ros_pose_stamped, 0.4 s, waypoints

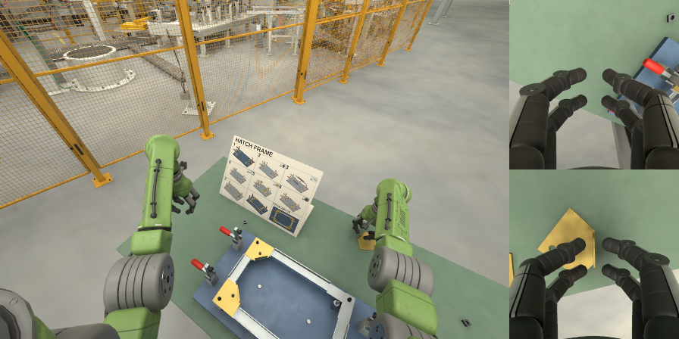R 568 -414 898, 0 1 -100, 73 69 0, 18, tips 19 -17 147, 18 17 146, -18 17 146, -18 -17 146. L 522 274 1076, -1 0 -100, -5 -100 0, 17, tips 18 17 146, 18 -17 146, -18 -16 146, -18 17 146. Base. Camera 116 5 1674, 71 5 -70, 6 -100 0
right_pose: {position: {x: 0.5678, y: -0.4139, z: 0.8978}, orientation: {x: -0.396, y: -0.918, z: -0.002, w: 0.003}}
right_gripper: {position: 0.0180}
right_thumb: {thumb_x: 0.0186, thumb_y: -0.0168, thumb_z: 0.1467}
right_index: {index_x: 0.0184, index_y: 0.0172, index_z: 0.1463}
right_middle: {middle_x: -0.0184, middle_y: 0.0171, middle_z: 0.1464}
right_ring: {ring_x: -0.0184, ring_y: -0.0171, ring_z: 0.1462}
left_pose: {position: {x: 0.5221, y: 0.2741, z: 1.0759}, orientation: {x: -1.000, y: 0.024, z: 0.003, w: 0.000}}
left_gripper: {position: 0.0173}
left_thumb: {thumb_x: 0.0184, thumb_y: 0.0165, thumb_z: 0.1463}
left_index: {index_x: 0.0184, index_y: -0.0167, index_z: 0.1464}
left_middle: {middle_x: -0.0184, middle_y: -0.0163, middle_z: 0.1462}
left_ring: {ring_x: -0.0184, ring_y: 0.0174, ring_z: 0.1460}
base: {forward: 0.0000, left: 0.0000, turn_left: 0.000}

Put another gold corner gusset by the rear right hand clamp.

right_pose: {position: {x: 0.5684, y: -0.4142, z: 0.8800}, orientation: {x: -0.395, y: -0.918, z: -0.002, w: 0.002}}
right_gripper: {position: 0.0184}
right_thumb: {thumb_x: 0.0186, thumb_y: -0.0169, thumb_z: 0.1466}
right_index: {index_x: 0.0184, index_y: 0.0174, index_z: 0.1462}
right_middle: {middle_x: -0.0184, middle_y: 0.0180, middle_z: 0.1464}
right_ring: {ring_x: -0.0184, ring_y: -0.0174, ring_z: 0.1463}
left_pose: {position: {x: 0.5225, y: 0.2738, z: 1.0757}, orientation: {x: -1.000, y: 0.024, z: 0.003, w: 0.000}}
left_gripper: {position: 0.0179}
left_thumb: {thumb_x: 0.0184, thumb_y: 0.0170, thumb_z: 0.1466}
left_index: {index_x: 0.0184, index_y: -0.0175, index_z: 0.1466}
left_middle: {middle_x: -0.0184, middle_y: -0.0170, middle_z: 0.1459}
left_ring: {ring_x: -0.0184, ring_y: 0.0176, ring_z: 0.1458}
base: {forward: -0.0002, left: 0.0001, turn_left: 0.000}
